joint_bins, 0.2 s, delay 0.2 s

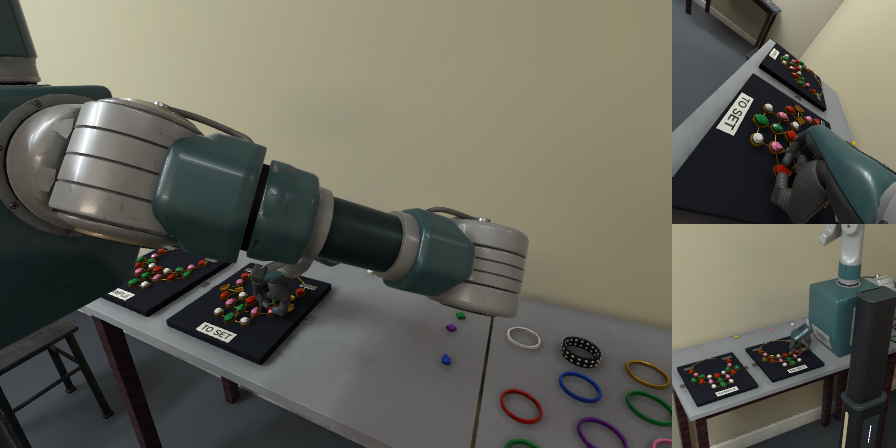R joints 57 50 -90 119 64 -41 -9, 375 -18 25, 0 1 -100, 20 98 1, 4, tips 18 33 107, 18 58 109, 6 44 63, -10 43 56, -22 42 51. Torso joints 721. Base. Camera -107 -435 491, 82 43 -39, 45 -89 -3

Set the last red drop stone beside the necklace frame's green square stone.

128 128 128 128 128 128 128 15 128 126 129 127 130 129 128 128 128 128 128 128 128 128 128 128 128 128 128
